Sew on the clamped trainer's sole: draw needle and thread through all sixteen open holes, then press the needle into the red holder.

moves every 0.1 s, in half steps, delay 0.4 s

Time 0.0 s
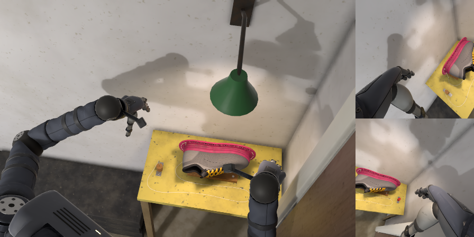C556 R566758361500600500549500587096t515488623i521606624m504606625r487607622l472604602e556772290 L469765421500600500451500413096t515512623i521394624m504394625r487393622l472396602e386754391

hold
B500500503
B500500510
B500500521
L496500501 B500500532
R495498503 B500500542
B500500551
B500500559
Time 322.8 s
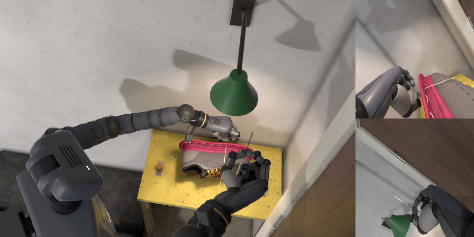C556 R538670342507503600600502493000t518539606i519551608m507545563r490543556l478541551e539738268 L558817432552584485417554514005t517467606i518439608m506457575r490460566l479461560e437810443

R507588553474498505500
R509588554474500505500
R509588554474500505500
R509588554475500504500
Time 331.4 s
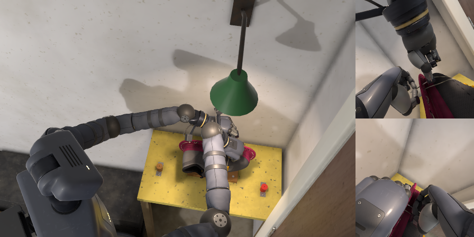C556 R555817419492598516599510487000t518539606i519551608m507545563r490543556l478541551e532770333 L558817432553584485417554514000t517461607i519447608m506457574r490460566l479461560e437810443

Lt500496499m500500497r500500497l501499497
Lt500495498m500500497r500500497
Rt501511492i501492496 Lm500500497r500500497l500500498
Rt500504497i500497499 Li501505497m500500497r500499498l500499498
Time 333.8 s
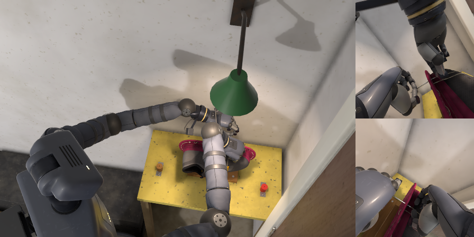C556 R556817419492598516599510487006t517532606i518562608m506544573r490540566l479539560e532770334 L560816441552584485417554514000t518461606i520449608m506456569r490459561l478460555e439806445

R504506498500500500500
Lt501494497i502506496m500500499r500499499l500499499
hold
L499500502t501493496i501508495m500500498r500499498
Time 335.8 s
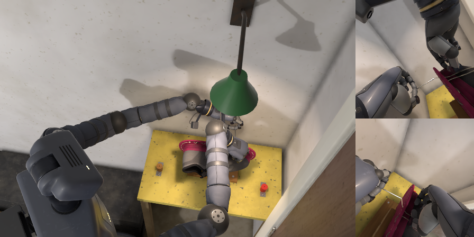C556 R559817418491599511598510484005t517532606i518562608m506543574r490540566l479539560e530769336 L564816445552584485417554514000t517461606i519449608m507455564r490457557l478458551e443804444

hold
hold
hold
hold
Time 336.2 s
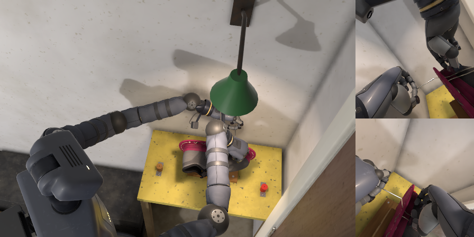C556 R559817418491599511598510484005t517532606i518562608m506543574r490540566l479539560e530769336 L564816445552584485417554514000t517461606i519449608m507455564r490457557l478458551e443804445

hold
hold
hold
L498496499498502499500
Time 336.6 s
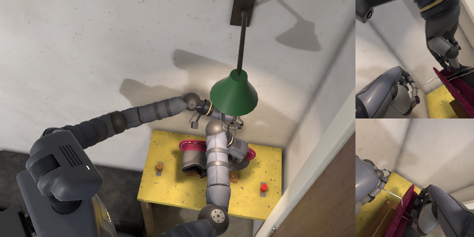C556 R559817418491599511598510484005t517532606i518562608m506543574r490540566l479539560e530769336 L564816445552584485417554514000t517461606i519449608m507455564r490457557l478458551e443804445

L495494496496504499500
L494494495496504499500
L494494495497504500500
L494496491
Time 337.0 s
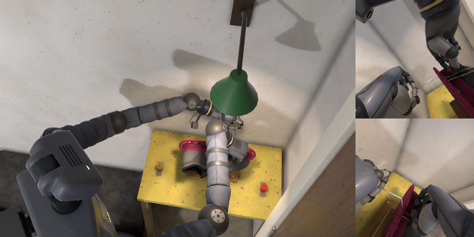C556 R559817418491599511598510483005t517532606i518562608m506543574r490540566l479539560e530769336 L564815445553583484418555514000t517461606i519449608m507455564r490457557l478458551e443804445

L498498486
L499502484
L498502486
L499500492
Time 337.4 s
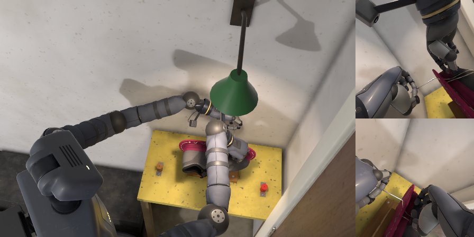C556 R559817418491599511598510484005t517532606i518562608m506543574r490540566l479539560e530769336 L563814444552583481418555515000t517461606i519449608m507455564r490457557l478458551e443804445

hold
hold
hold
L502504487494508501500
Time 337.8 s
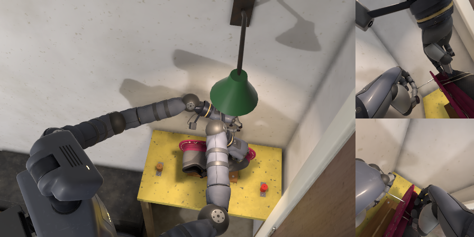C556 R559817418491599511598510483005t517532606i518562608m506543574r490540566l479539560e530769336 L563815441552583481418555515000t517461606i519449608m507455564r490457557l478458551e442805444

L502506474489514502500
L501506466489512502500
L498504463
L496502469497502500500
L496498479
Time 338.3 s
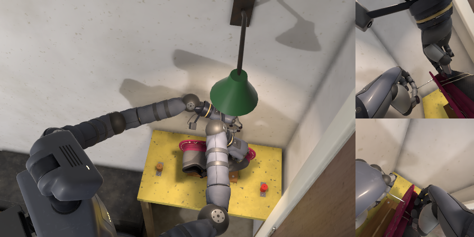C556 R559817418491599511598510484005t517532606i518562608m506543574r490540566l479539560e530769336 L563815439551583476418555517000t517461606i519449608m507455564r490457557l478458551e444805443

L497498488
hold
hold
hold
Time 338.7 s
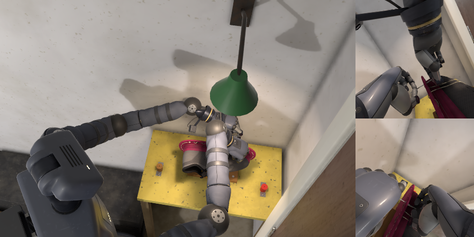C556 R559817418491599511598510484005t517532606i518562608m506543574r490540566l479539560e530769336 L563816432549582471419555518000t517461606i519449608m507455564r490457557l478458551e443807442

L500500500
hold
hold
hold
